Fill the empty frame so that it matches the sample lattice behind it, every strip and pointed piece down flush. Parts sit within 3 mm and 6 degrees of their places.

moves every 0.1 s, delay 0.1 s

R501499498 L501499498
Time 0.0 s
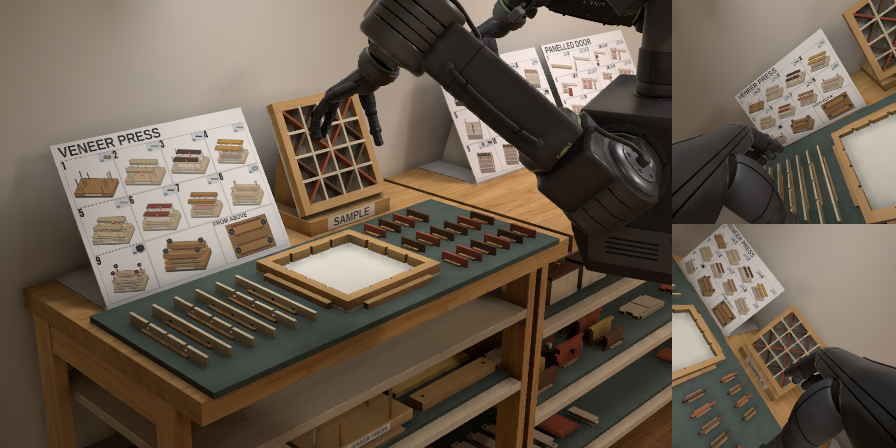C520 R565588689500600500411500545081t513490603i518589604m503590605r489590602l476588586e659563678 L504595606500600500589500455081t513510603i518411604m503410605r489410602l476412586e521538520

R501497498 L501497498
R501490498e499490500 L500490498e500492501
R501481498e499481500 L500482499e500483501
R501473498e499473499 L500473499e500476501
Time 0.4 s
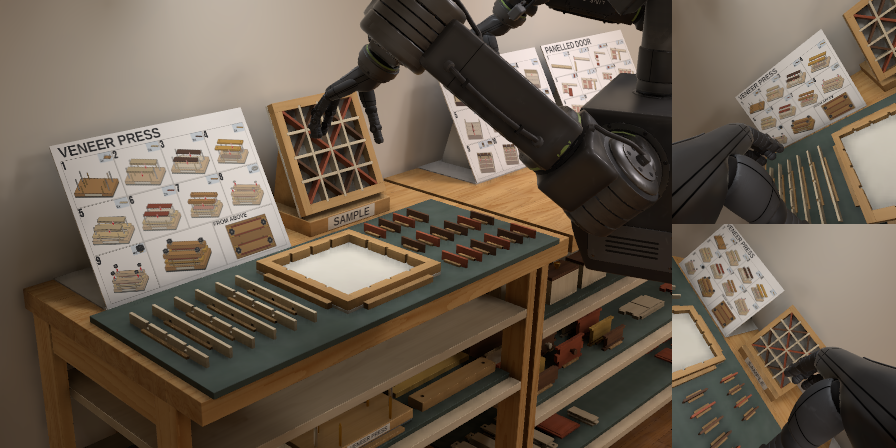C520 R565586689500600500411500545081t513490603i518589604m503590605r489590602l476588586e659562677 L504593606500600500589500455081t513510603i518411604m503410605r489410602l476412586e522538520

R501469498e499470499 L501469498e500474500
R501469499e499470499 L501469498e500474500
R500472499e499472500 L501472498e500474501
R500473499e499473500 L501474499e500475501
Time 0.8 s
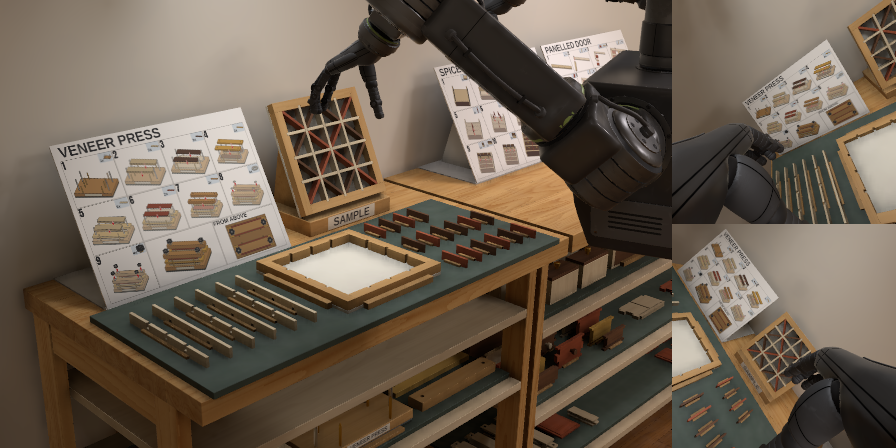C520 R566576689500600500411500545081t513490603i518589604m503590605r489590602l476588586e659553677 L504583606500600500589500455081t513510603i518411604m503410605r489410602l476412586e522529520

R500475498e499475500 L500476499e499476501
R501480498e500479502 L500481498e498477501
L501489498
hold
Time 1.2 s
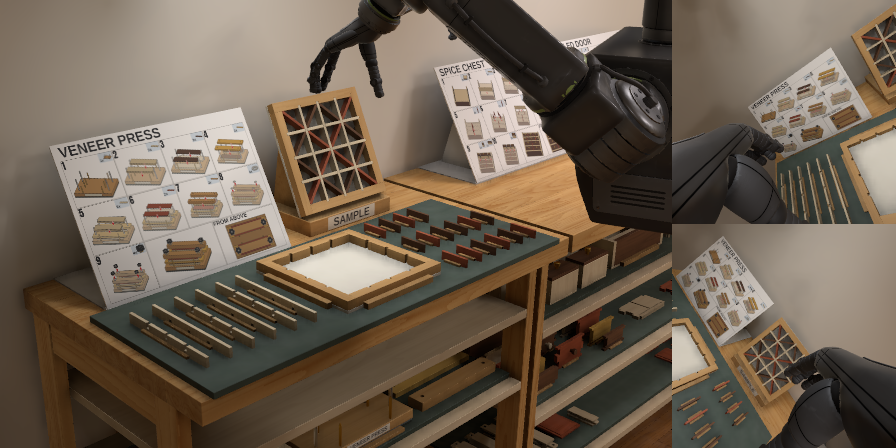C520 R565568689500600500411500545081t513490603i518589604m503590605r489590602l476588586e659544677 L504575606500600500589500455081t513510603i518411604m503410605r489410602l476412586e522520520

hold
hold
B501501500
B508506497
B520514492
